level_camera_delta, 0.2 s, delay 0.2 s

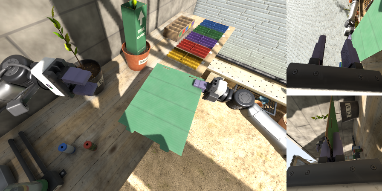R 237 404 323, -88 0 47, -1 100 -2, 2. L -141 227 183, 98 0 -21, 0 100 0, 35. Base. Head -3 57. Camera 579, 0 84 55, 100 0 0

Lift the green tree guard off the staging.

R487409521499490501498 L500500500 E500500
